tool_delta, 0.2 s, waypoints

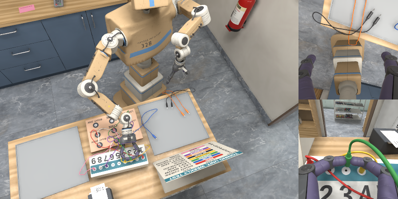R -61 1204 265, 16 35 -92, -98 -6 -20, 6, tips 0 -11 130, 0 11 130. L 213 1122 786, 0 100 0, -76 0 -65, 126, tips 0 75 146, 0 -74 147. Base. Camera 1310, 3 88 48, 100 -3 0

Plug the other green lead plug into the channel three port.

R489498501500499500494t500515490i500478485 L500500500500500500500
